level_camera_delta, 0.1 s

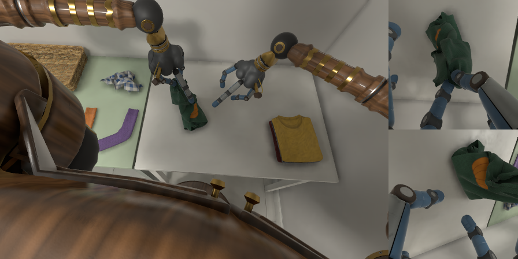R 157 682 495, -49 87 -1, -66 -37 66, 50, tips 0 -35 179, 146 0 157, 0 35 179, -144 0 160. L -77 598 482, 17 99 3, -81 16 -56, 0, tips 0 9 180, 115 0 177, -3 -11 183, -115 0 177. Base. Camera 867, 0 91 41, 100 0 0

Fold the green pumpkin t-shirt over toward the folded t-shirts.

R504492498494514505499t500500500i500500500m500500500r498500497 L499475500504507500499t500472481i500500500m503543469r499500500 B500500500
